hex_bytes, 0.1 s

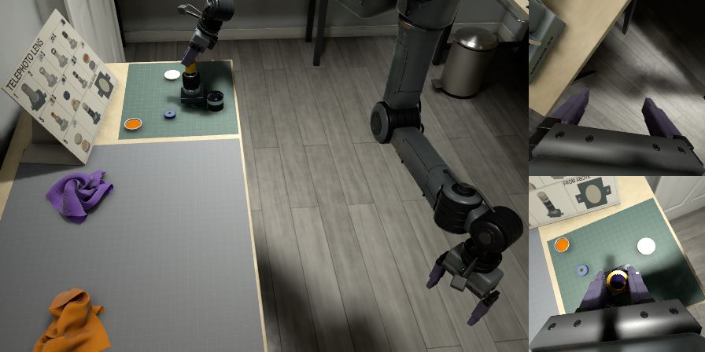R -213 861 1365, -51 86 5, 9 0 100, 38. L 419 881 524, -8 99 -9, -59 3 81, 94. Base. Camera 1008, 3 71 70, 100 -4 0

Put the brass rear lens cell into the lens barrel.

7EA80082380B7F8805B39800800800800800800000800800800
